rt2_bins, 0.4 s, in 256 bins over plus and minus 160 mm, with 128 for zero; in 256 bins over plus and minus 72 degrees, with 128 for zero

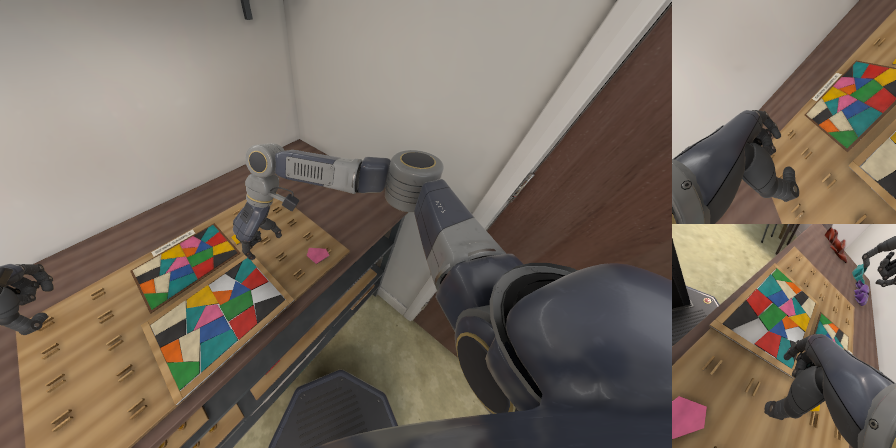R 501 38 921, 7 -15 -99, -41 90 -17, 50, tips 15 3 125, 15 91 126, 6 44 74, -10 40 66, -22 39 60. L 432 421 1007, 0 -1 -100, -98 -20 0, 31, tips 16 -15 108, 16 -79 108, 6 -43 74, -10 -40 66, -22 -39 59. Base. Camera 107 -24 1420, 61 -22 -76, -34 -94 0

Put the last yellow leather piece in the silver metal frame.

0 155 144 126 136 127 88 172 129 136 121 128 121 122 128 128 128 128 128 128 128 128 128 128 128 128 128 128 128 172 128 128 128 128 128 128 128 128 128 128 128 128 128 128 128 128 128 128
